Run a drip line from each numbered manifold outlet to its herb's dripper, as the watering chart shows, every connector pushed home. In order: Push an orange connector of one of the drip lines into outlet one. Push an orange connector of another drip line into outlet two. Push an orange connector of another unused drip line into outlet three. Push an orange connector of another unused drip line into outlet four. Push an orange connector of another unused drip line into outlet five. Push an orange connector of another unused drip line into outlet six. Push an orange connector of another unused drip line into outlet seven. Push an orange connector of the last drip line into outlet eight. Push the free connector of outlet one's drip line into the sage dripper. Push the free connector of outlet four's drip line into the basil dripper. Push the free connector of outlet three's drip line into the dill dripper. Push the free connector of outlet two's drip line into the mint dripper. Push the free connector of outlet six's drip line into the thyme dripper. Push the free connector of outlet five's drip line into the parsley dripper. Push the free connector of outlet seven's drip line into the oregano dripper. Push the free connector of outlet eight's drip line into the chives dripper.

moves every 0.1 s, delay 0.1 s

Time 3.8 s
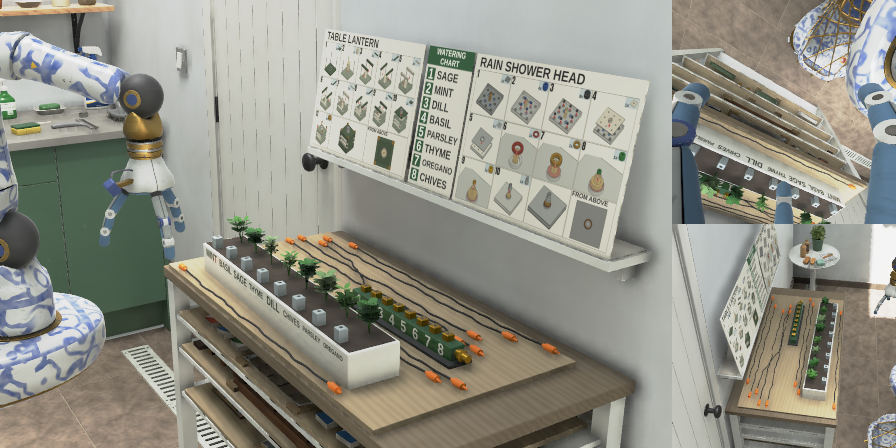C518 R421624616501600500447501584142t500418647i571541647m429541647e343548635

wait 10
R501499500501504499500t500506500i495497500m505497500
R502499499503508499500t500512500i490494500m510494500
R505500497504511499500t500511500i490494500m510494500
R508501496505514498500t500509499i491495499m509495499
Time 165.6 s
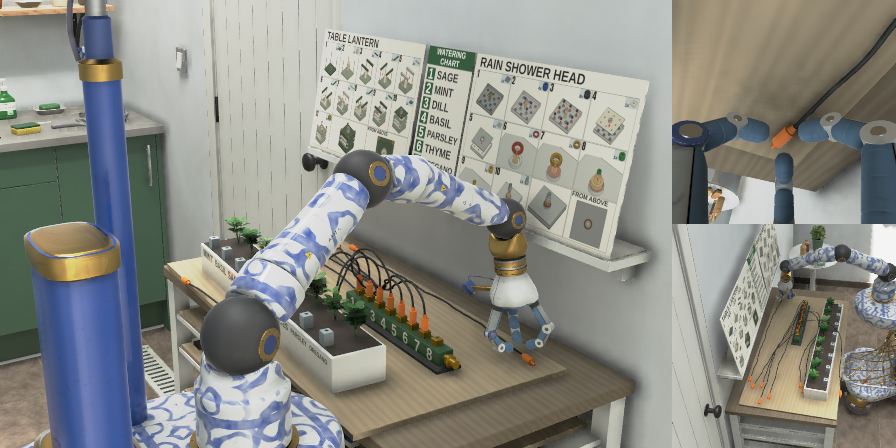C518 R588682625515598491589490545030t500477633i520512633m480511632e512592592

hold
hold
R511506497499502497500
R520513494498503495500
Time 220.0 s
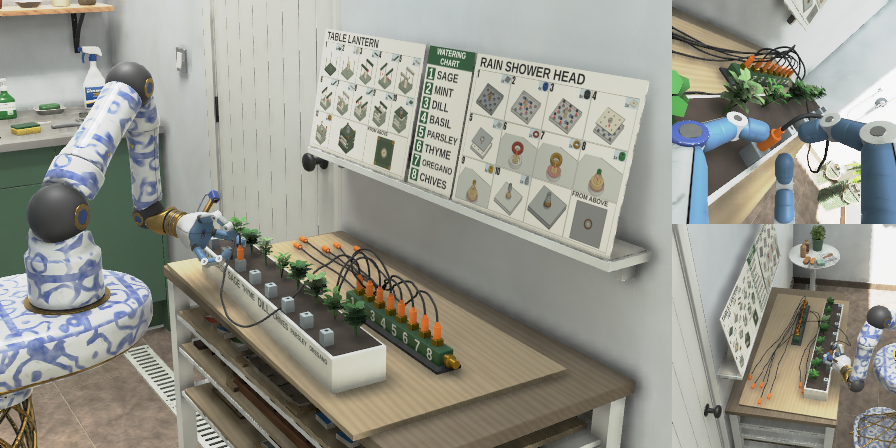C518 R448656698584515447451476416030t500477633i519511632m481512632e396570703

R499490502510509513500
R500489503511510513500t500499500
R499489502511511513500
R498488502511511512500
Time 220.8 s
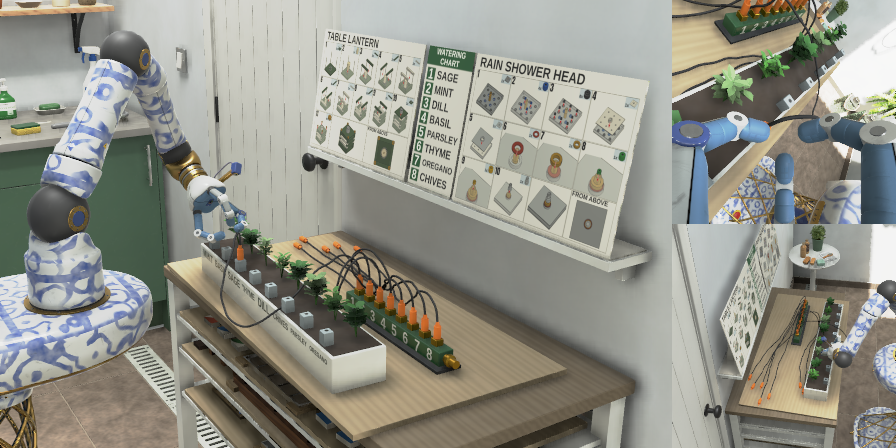C518 R446648699554558439437481425030t500477633i520511633m481512632e399553683

R500484503512511511500
R501484503512511511500
R501484503512511510500
R502483503513511510500
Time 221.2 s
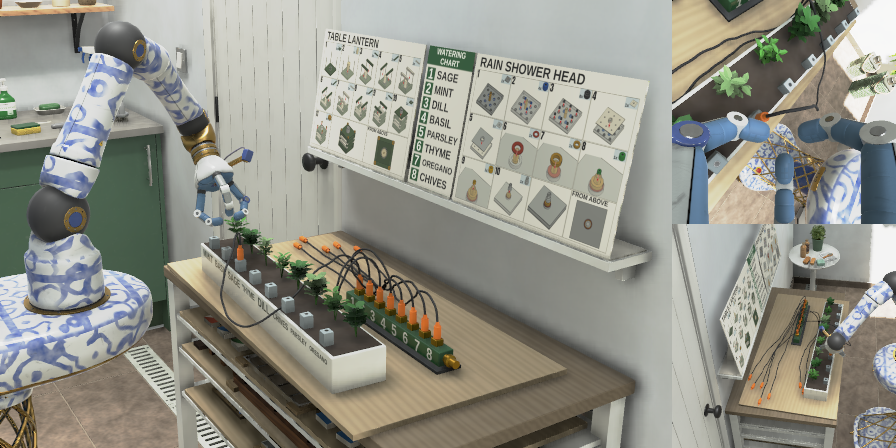C518 R445642701534576444428483432030t500477633i520511633m481512632e400548674

R503483503513510509500
R505483504513510508500
R507484505514510508500
R509484504515510508500
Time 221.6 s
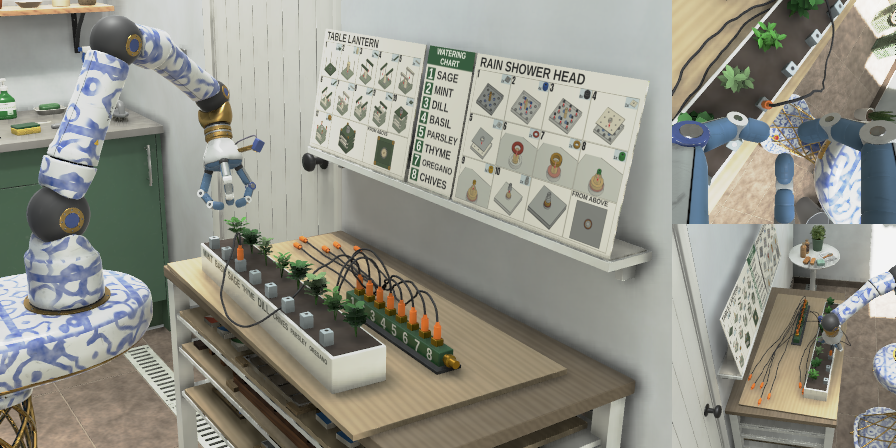C518 R446635703516588456421485441030t500477633i520511633m481512632e400545666

R512484504516510507500
R514486505516509505500e510498479
R518489505517507504500e520500471
R523490504518506503500e524502466
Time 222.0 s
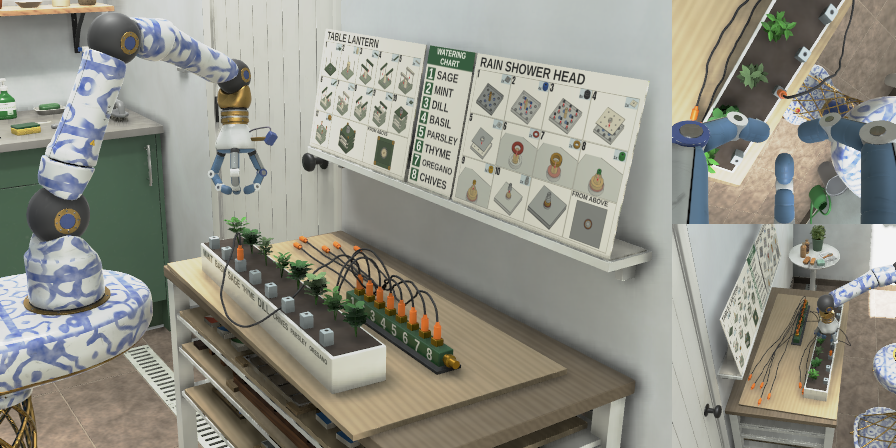C518 R450629705502597476415489449030t500477633i520511633m481512632e402543659

R526493504519504502500e522504466
R527495504519502500500e519505468
R524498503516500499500e514505473
R518499502513499498500e510504479
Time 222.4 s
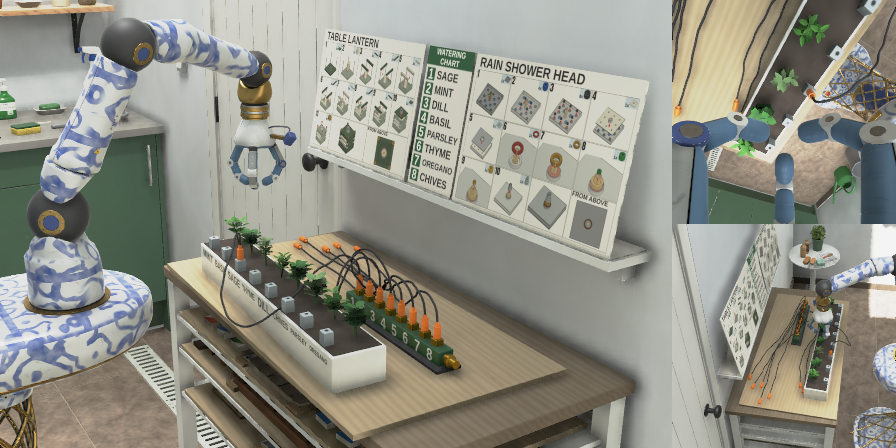C518 R461626708499600502412500453030t500477633i520511633m481512632e411545645

R510500502
hold
R500501501501500500500
hold
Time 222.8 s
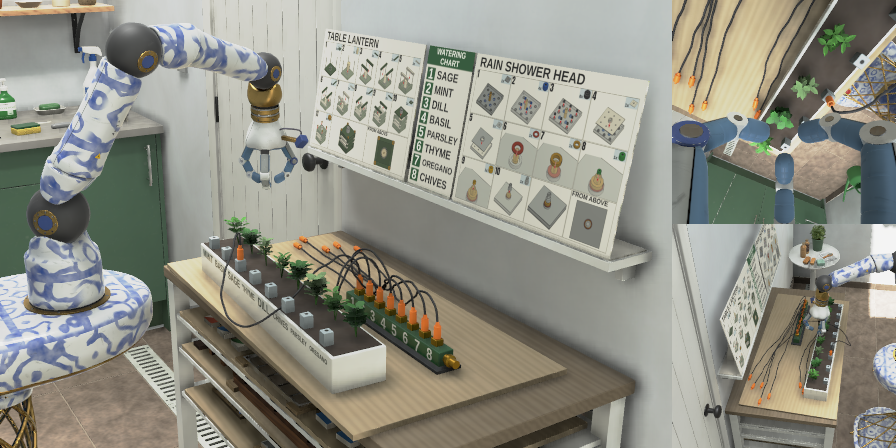C518 R466625709501599513412507452030t500477633i520511633m481512632e414546640

hold
hold
B502507500
B504519500
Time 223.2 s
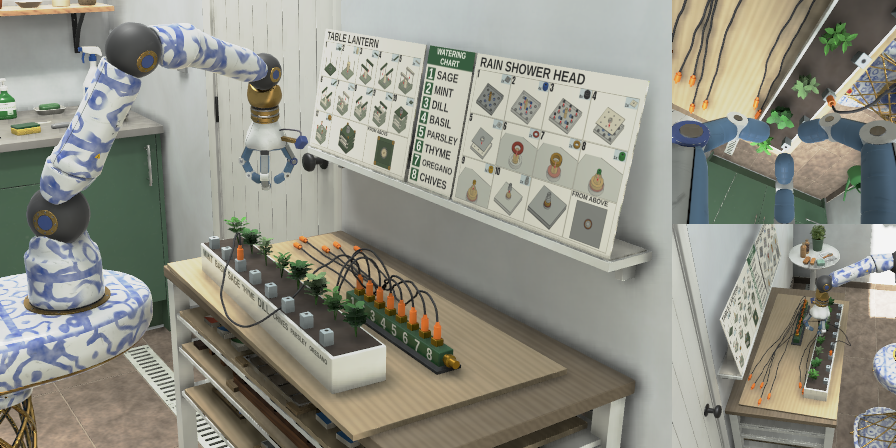C518 R466626709500599514412507452030t500477633i520511633m481512632e413546640

R499500502 B507532500
B510542500
B512549500
B513552500
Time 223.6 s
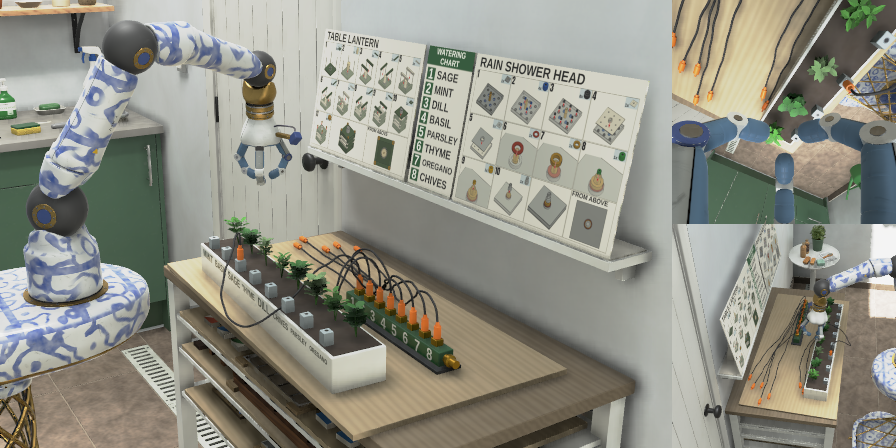C518 R462625720500599514412507452030t500477633i520511633m481512632e409546651

B513552500
B511548500
B509540500
B507529500
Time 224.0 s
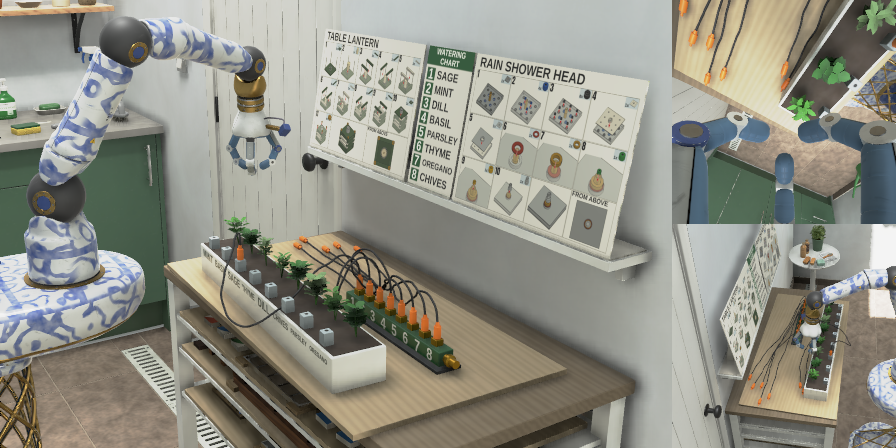C518 R455626742500599514412507452030t500477633i520511633m481512632e402546672

B504516500
hold
hold
hold
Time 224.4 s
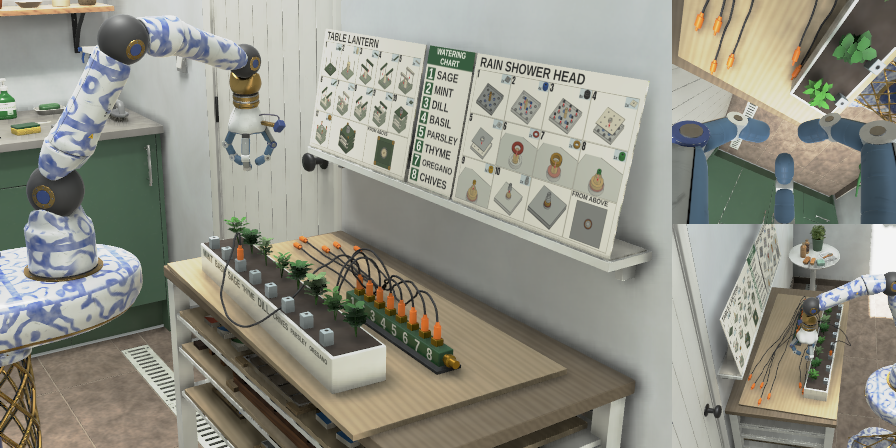C518 R452626749501599514412507452030t500477633i520511633m481512632e400546680

hold
hold
hold
R501498500496500497500e502501502
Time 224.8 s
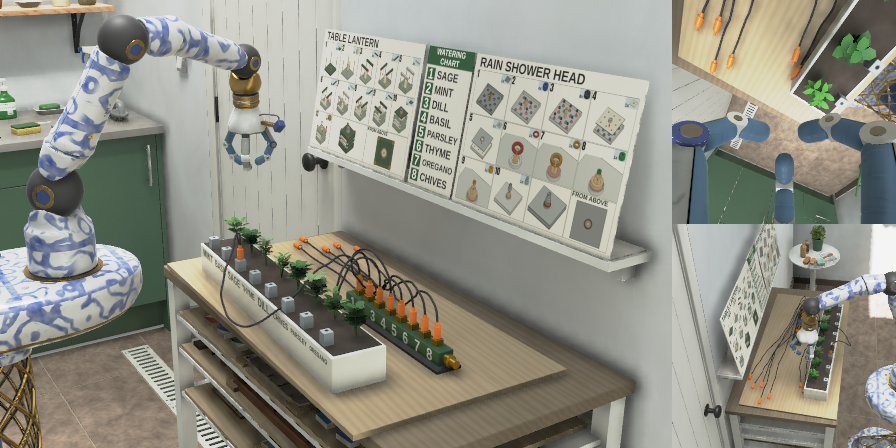C518 R452625749500599514412507452030t500477633i520511633m481512632e400546680

R502498501492500495500
R506501502488500493500
R512506503485500491500
R520515506484500489500
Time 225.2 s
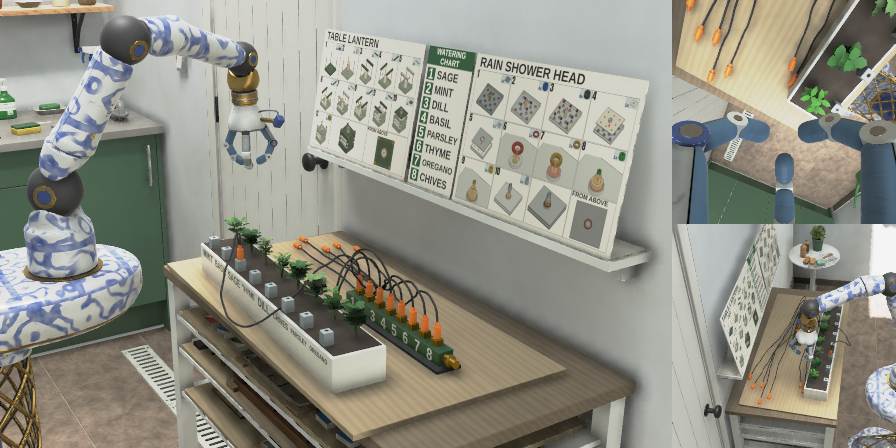C518 R454625749506600504413508452030t500477633i520511633m481512632e401546683

R527524509484500489500
R533532511486499491500
R536537512489499493500
R536539512493500494500
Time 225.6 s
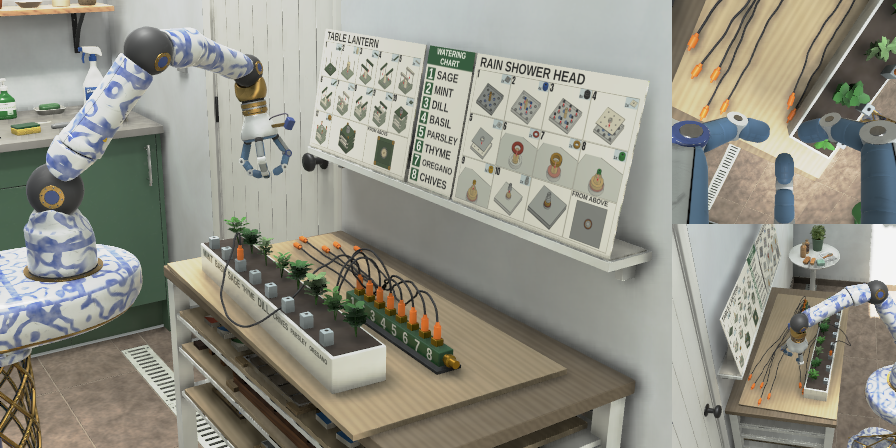C518 R465634752519596482414508450030t500477633i520511633m481512632e411554696

R534540513496500496500
R533541514
R533541515502500500500
R533541516506500502500
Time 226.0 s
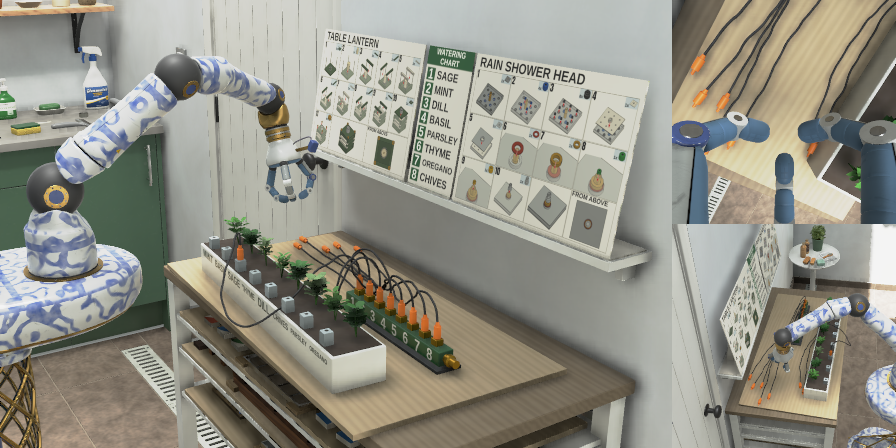C518 R479651757524594475414508449030t500477633i520511633m481512632e422570707

R531541515510499504500
R528537514513499506500
R524532512516500508500
R519526510517500509500
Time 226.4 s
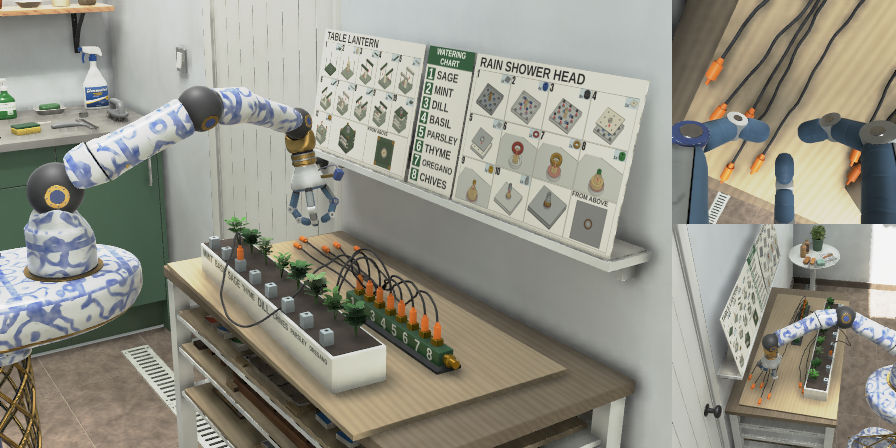C518 R492668764517598486414508450030t500477633i520511633m481512632e431587711

R515520508517500510500
R511513505515500508500
R507508503512500506500
R503503501507500503500
